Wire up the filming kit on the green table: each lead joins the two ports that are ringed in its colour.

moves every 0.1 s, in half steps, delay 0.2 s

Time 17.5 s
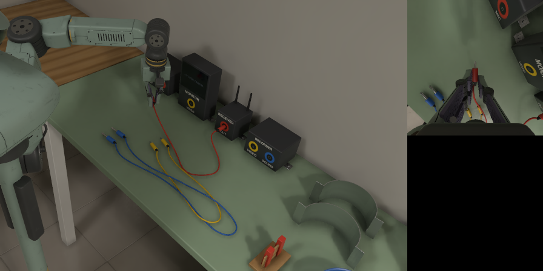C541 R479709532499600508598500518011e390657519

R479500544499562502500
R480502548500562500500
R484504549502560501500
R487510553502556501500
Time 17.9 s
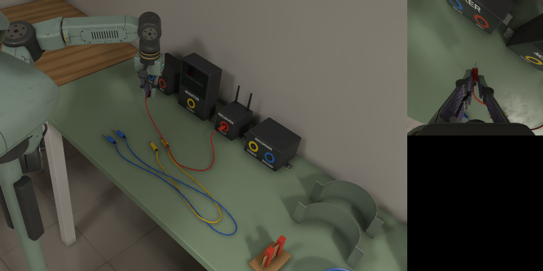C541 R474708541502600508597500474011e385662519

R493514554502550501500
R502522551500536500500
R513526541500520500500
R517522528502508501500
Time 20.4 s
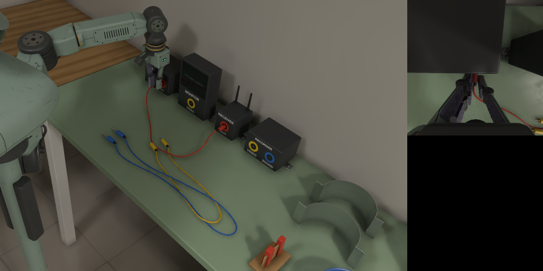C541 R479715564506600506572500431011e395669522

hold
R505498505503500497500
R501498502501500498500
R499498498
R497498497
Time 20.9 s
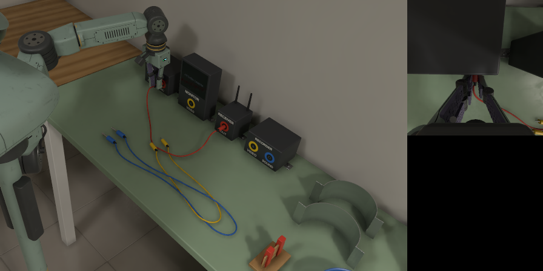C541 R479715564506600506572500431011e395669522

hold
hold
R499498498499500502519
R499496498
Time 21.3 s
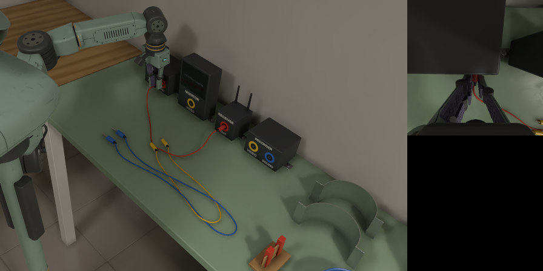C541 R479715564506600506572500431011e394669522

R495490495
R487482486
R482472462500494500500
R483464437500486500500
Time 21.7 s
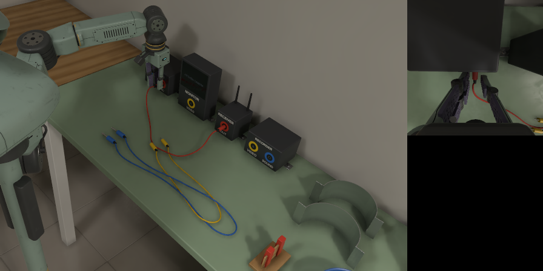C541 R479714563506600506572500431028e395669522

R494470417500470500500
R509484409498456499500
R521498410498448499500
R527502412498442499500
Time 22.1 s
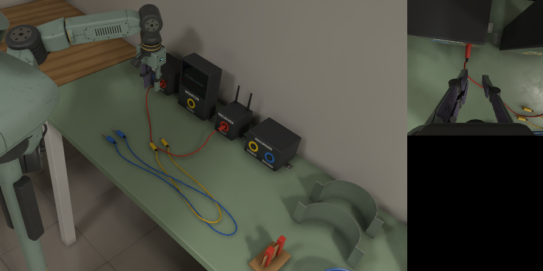C541 R476708550505600508582500442030e388664520

R525506420498442499500
R524506422498442499500
R526506424498442501500
R526506422499442502500
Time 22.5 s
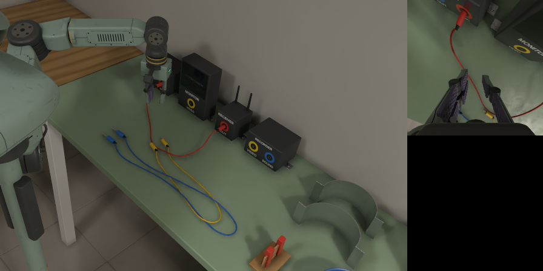C541 R481708532502600509598500479030e390660520

R526506424500442500500
R525506420499442498500
R525506420498446499500
R524506424500452500500
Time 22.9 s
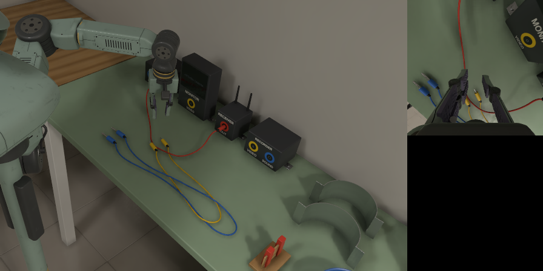C541 R487710516498600509598500520030e397655519

R523504434500462500500
R518504445498474499500e534496497
R513502462498484499500e524510503
R509502476498490499500e517514505
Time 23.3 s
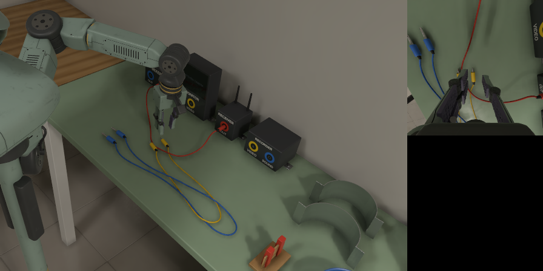C541 R491711501496600508587500550030e405650518

R505500489e510510503
R501500496
hold
hold
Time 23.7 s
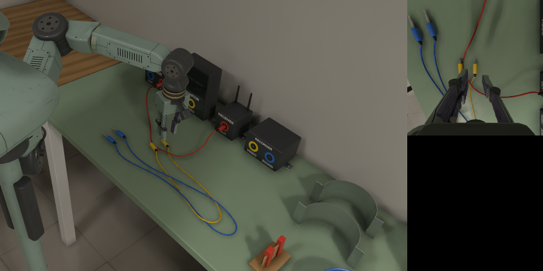C541 R493711496495600507584500555030e409652518

R500510500498500499500
R499520502495500496500
R499534502491500493500
R499542502488500492500
R500542500
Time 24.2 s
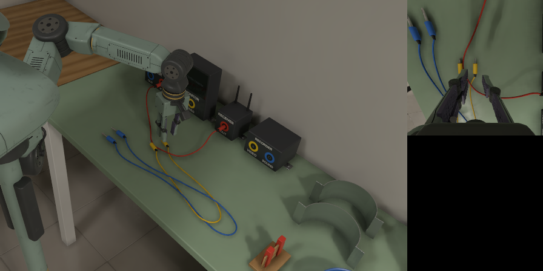C541 R493713496496600505584500555030e409654519

R500536500497500497500
R500524500
R500514500
R500506500
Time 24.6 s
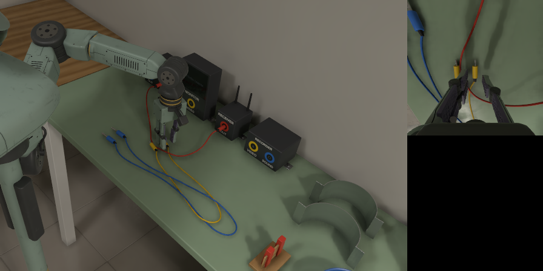C541 R493721497500600500584500555030e406660521

hold
hold
hold
R500502500500500500470
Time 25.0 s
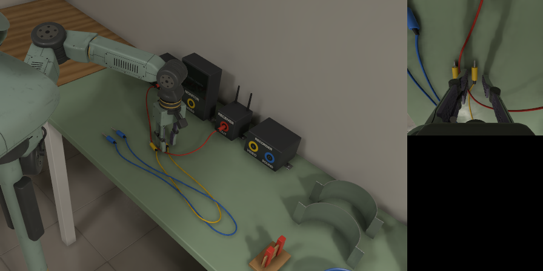C541 R493723497500600500584500555030e406661521

hold
hold
hold
R500500500
hold
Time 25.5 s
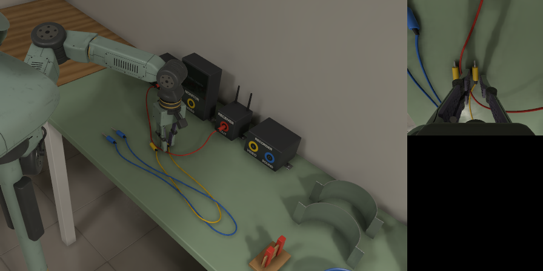C541 R493723497500600500584500555016e406661521

hold
hold
R500496500
R500484500
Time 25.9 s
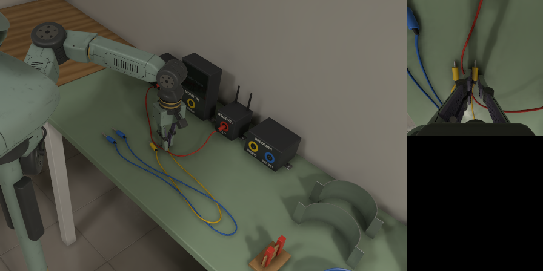C541 R493723497500600500584500555011e406661521

R504466499500504500500
R514446496500514500500
R530436490500528500500
R553448482500542500500
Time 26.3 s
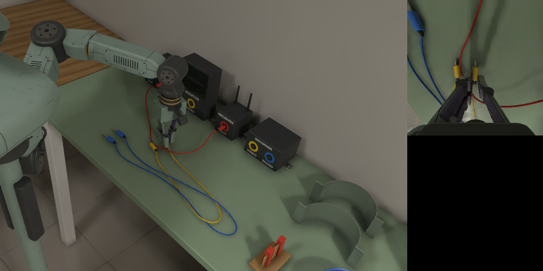C541 R493718496500600500585500553011e406659521

R574466473500552500500
R581484471500558500500
R579494472500560500500
R574500473501558498500
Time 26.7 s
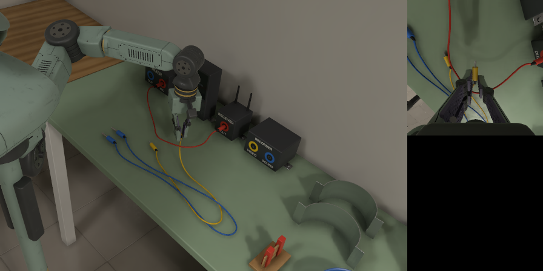C541 R505709492500600500597500524011e417657519

R574500473501558498500
R576500474501560498500
R576498474501558498500
R579500472501558498500
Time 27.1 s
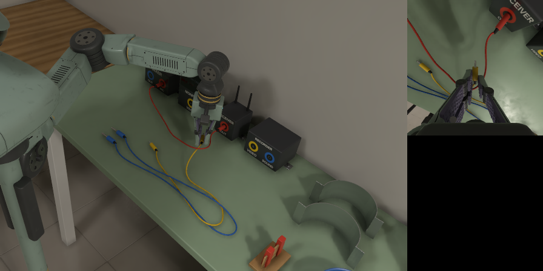C541 R521708487499600499598501482011e434659516

R580504475501556498500
R584510482501550498500
R580516489501540498500
R567522498499524498500
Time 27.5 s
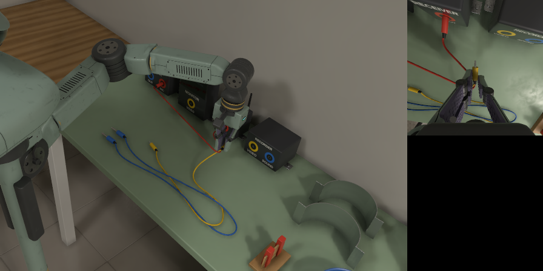C541 R537709483499600500583501444011e450662509

R544526513501510498500
R526522518
R513514512
hold
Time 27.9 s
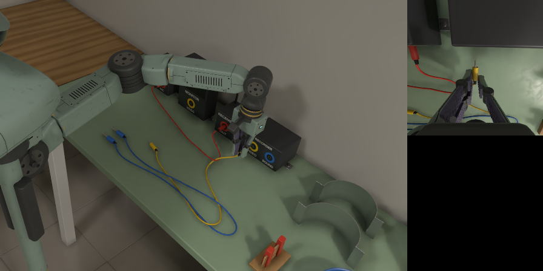C541 R549713483499600500573501431011e462665501

R501502502
hold
hold
R506498508498500501500
R513498514
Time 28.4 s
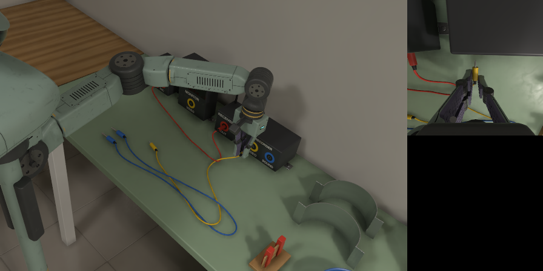C541 R550715484500600500573500432011e463666501

R513500512498500501500
R510500507
R508500508
R508500508
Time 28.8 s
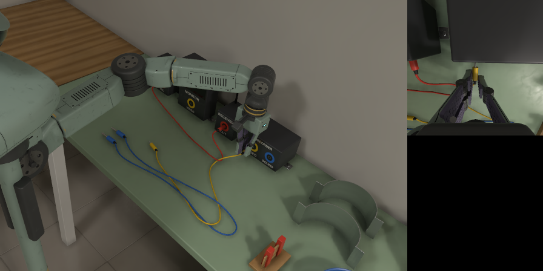C541 R552714486499600499573500431011e464667500

R508500508
R508500508
R509500511502498499500
R511500512
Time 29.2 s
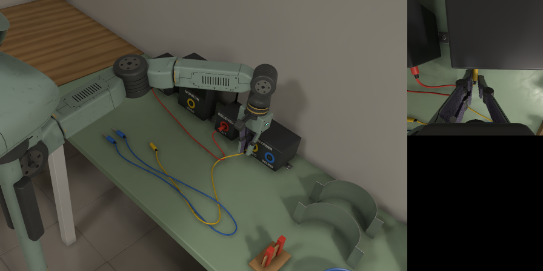C541 R554714488499600499573500431011e466667498

R511500513503500497500
R513500514
R513500514504500495500
R511500512
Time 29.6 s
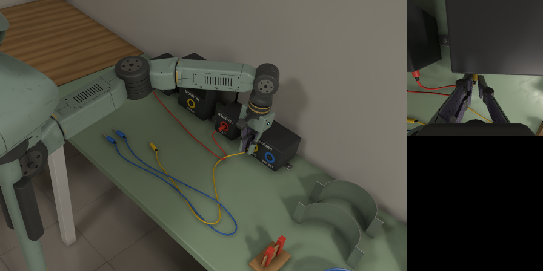C541 R555714489498600499573500432011e467667497

hold
hold
R504500507501500498500
R499500502
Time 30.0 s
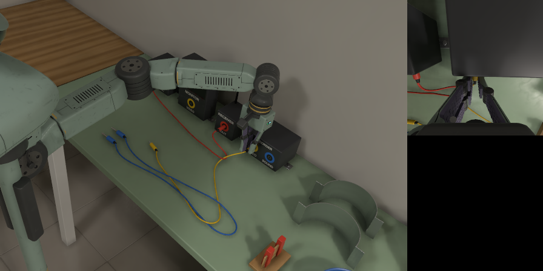C541 R556714489499600499573500431011e467667497

R498500499500500500500
R497500497
hold
hold
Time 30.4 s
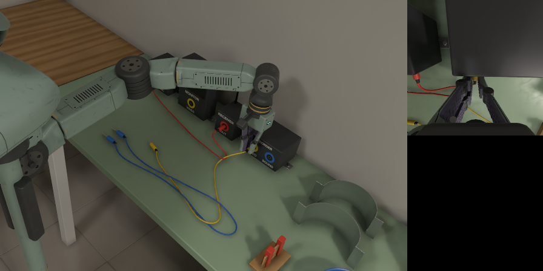C541 R556714489499600499573500431011e467667497

R498500499500498500519
R498498499
R493492494
R483482487
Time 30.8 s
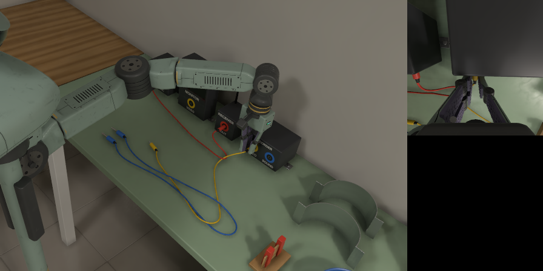C541 R555714489499600499573500432015e467667497

R460472478500494500500
R438466476500484500500
R418474483502470499500
R406486494502456499500
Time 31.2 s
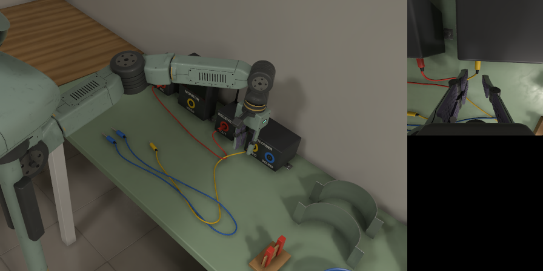C541 R551711487499600499574500433030e463665500

R404496502502446499500
R411502506504442499500
R417506508504442499500
R418504510504442499500
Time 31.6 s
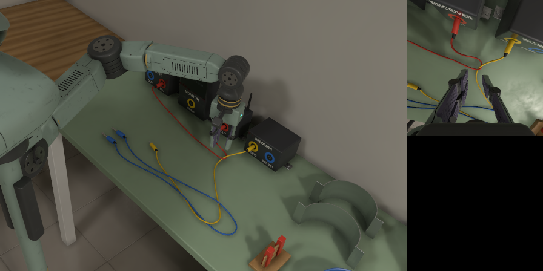C541 R531708485501600502592500461030e447661510

R418504510504440501500
R420506511506440502500
R416506510505442504500
R416506510505444504500
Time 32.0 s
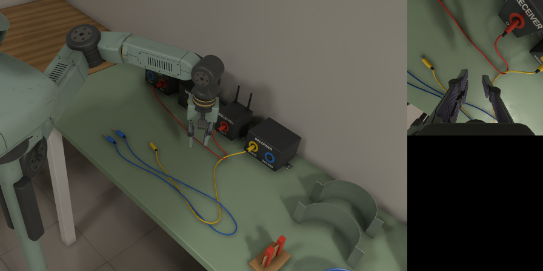C541 R514709487500600507600499503030e432657515

R416506510505446504500
R418506510503452503500
R427504508503462503500
R442504506501474502500
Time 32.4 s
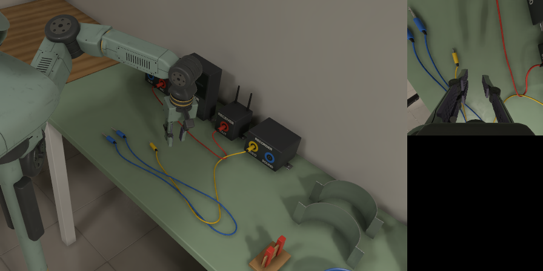C541 R497710489496599510591500541030e418652517

R459502505501484502500
R474502503499490502500
R487500501
hold
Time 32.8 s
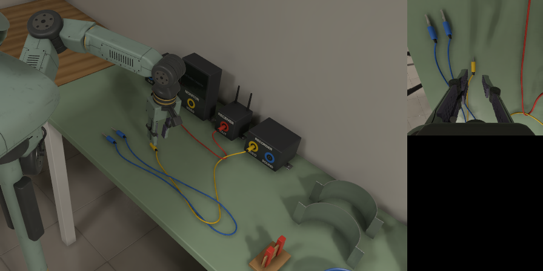C541 R486711490493599511583500556030e407650517

R500500500
hold
R500502500
R500510500
R500520500
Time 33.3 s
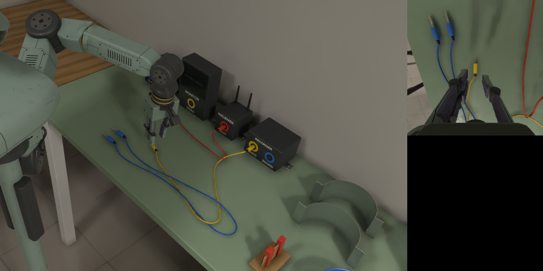C541 R485711490493599510582500557030e405650517

R502534501500502500500
R502546501
R500546500
R500538500
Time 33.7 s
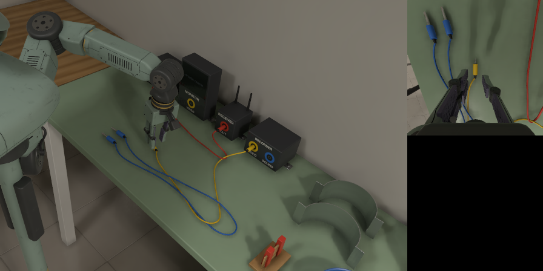C541 R485716490492599510583500556030e406651518

R500524500
R500514500
hold
hold
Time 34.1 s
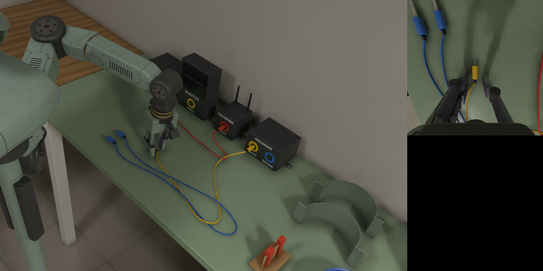C541 R485723490492599510583500556030e407655519

R500502500500500500470
hold
hold
hold
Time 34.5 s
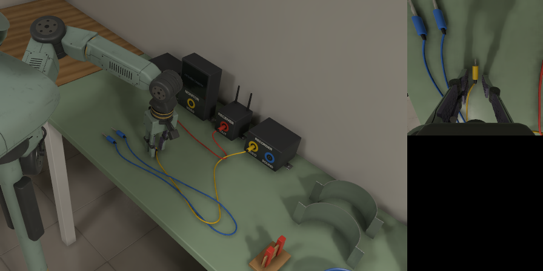C541 R485723490493599510583501556027e406655519

hold
hold
hold
hold
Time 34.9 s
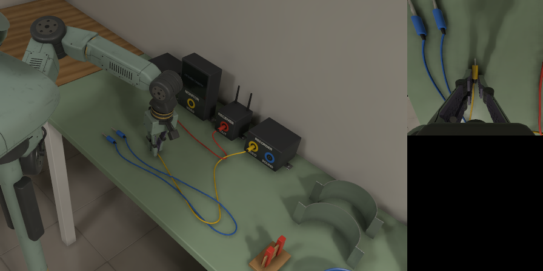C541 R485723490493599510583500556011e407655519

R499498502
R499488502
R499476502502502501500
R503456505502514501500
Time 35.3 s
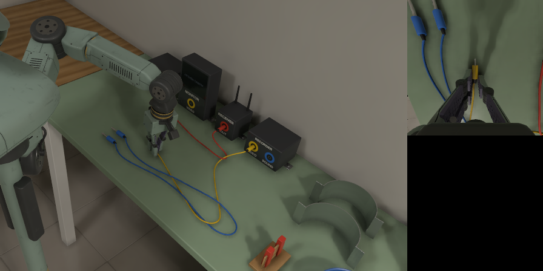C541 R485723490493599510583500556011e406655519

R504442514500528500500
R508444531500540500500
R510458544500550500500
R514474554500558500500
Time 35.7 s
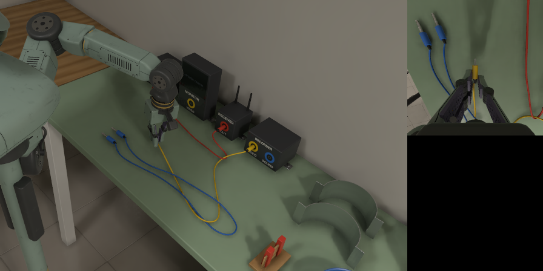C541 R485713492494599512589500545011e405652518

R515486558500560500500
R515494558500560500500
R516498554502560501500
R516500554502560501500
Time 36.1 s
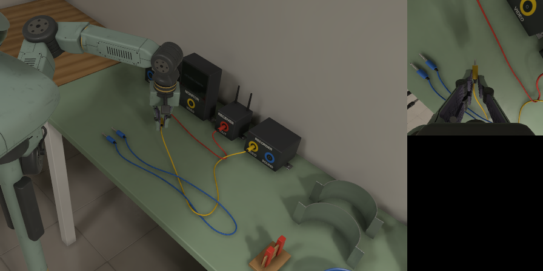C541 R488709503499599512600500506011e402655519

R516500554500560500500
R515502556501560498500
R517504559502558499500
R520510560502554499500
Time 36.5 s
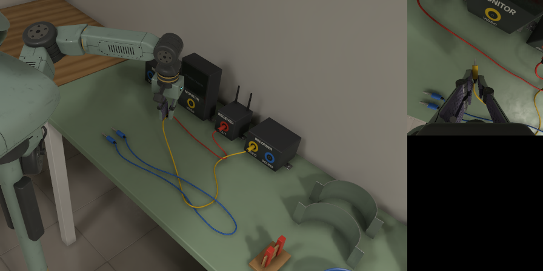C541 R492708515504599511593500464011e401661521

R525516557500546500500
R528522549500532500500
R526526541502518501500
R520522524502508501500
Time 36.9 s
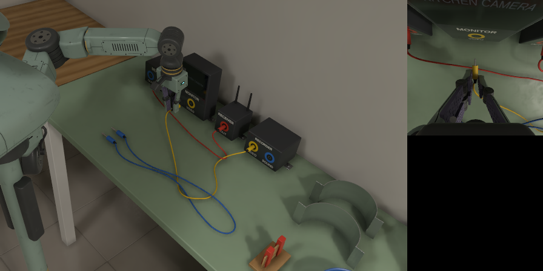C541 R496711527509599509575500433011e401666522

R515514515
R507506506
R502502501501500498500
hold
